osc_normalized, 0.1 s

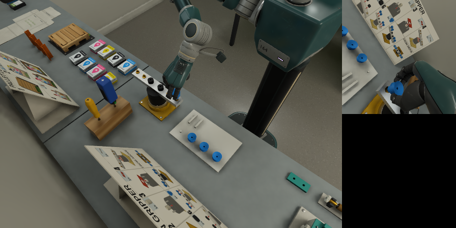R 462 -94 173, 10 -21 -97, 89 46 -1, 24, tips 16 27 124, 24 66 125, 5 66 125, -10 43 56, -22 42 51. Base. Camera 731 334 765, -28 -50 -82, -83 56 -6

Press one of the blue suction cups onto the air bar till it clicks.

[-0.001, -0.001, -0.014, 0.000, 0.000, 0.000, 0.82, 0.000, 0.000, 0.000, 0.000, 0.000, 0.000, 0.000, 0.000, 0.000, 0.000, 0.000, 0.000, 0.000, 0.000, 0.000, 0.000, 0.000, 0.000]
